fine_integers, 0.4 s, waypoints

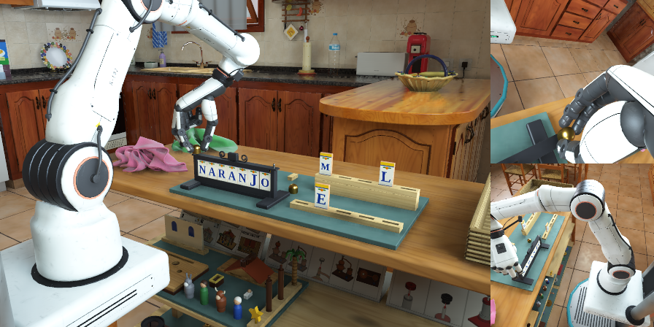R 544 122 131, 0 1 -100, -62 78 0, 16, tips 22 46 176, 34 83 178, 9 84 178, -14 58 84, -30 58 76. Camera -351 -650 425, 79 54 -29, 56 -83 -1
54408,12163,13082,-10336,29609,55,1584,2165,4625,17617,3434,8269,17827,882,8410,17767,-1368,5802,8418,-3012,5761,7581

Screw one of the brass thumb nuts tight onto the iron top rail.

54425,12203,13088,197,31345,88,113,2258,5777,17318,3264,7582,17624,859,7929,17578,-1476,5977,8035,-3005,5854,7283
